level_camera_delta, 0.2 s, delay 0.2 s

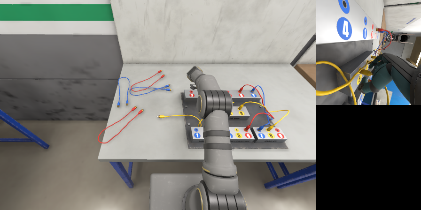R 318 585 478, 19 71 -68, 97 -2 25, 19, tips 14 18 90, 14 61 91, 5 37 66. Base. Head 0 50. Camera 651, 0 77 64, 100 0 0

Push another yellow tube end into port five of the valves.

R496419513500500500499t500500500i500500500m501499498 B500500500
